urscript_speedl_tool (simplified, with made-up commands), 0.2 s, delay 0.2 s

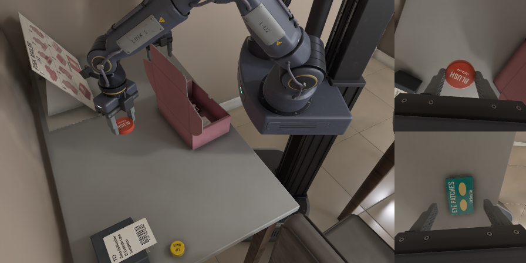R -159 744 1126, 0 100 -1, 80 0 60, 88. L -205 598 575, 0 100 0, 56 0 83, 55. Base. Camera 800, 1 74 67, 100 -1 0

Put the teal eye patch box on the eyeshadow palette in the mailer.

right: speedl(in_tool([-0.001, 0.001, 0.039, 0.01, 0.00, 0.02]), a=5)
right: rq_move(143)
left: speedl(in_tool([-0.001, 0.001, -0.001, 0.00, 0.00, 0.00]), a=5)
left: rq_move(147)
set_base([0.000, 0.000, 0.00])
